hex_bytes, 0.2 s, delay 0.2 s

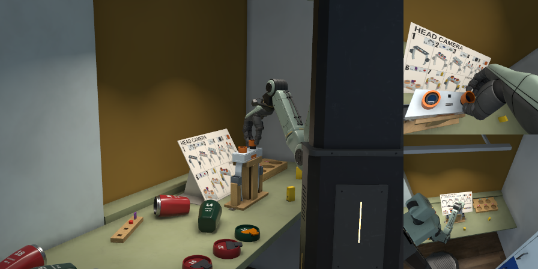R 221 288 1662, -2 100 1, -44 -2 90, 28, tips 19 34 148, 31 81 150, 8 80 149, -13 51 67. Base. Camera 1327, 0 16 99, 100 1 0

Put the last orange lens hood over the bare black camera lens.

7FF7FE84C800800800E31800800800800800800800800800800800800800800800
